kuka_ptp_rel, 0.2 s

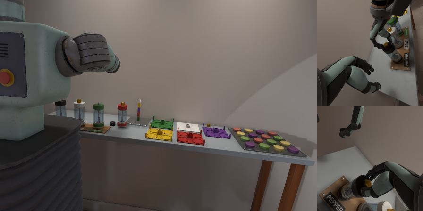R joints 88 12 -81 103 84 -114 142, 379 118 1005, 0 -1 -100, 100 9 0, 27, tips 13 19 105, 21 59 105, 6 59 106. L joints 102 100 -113 136 86 -34 30, 369 263 1046, 0 0 -100, -77 64 0, 33, tips 13 -17 104, 20 -62 105, 6 -62 105. Torso joints 319. Base. Camera -521 -509 1244, 97 9 -24, 11 -99 8

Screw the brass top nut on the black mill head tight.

R: PTP_REL {A1 -5.07, A2 5.38, A3 3.19, A4 3.79, A5 -9.96, A6 15.86, A7 -29.34}
R: GRIP(27.0)
L: PTP_REL {A1 -0.05, A2 0.16, A3 -0.05, A4 -0.03, A5 0.16, A6 0.12, A7 -0.37}
L: GRIP(32.3)
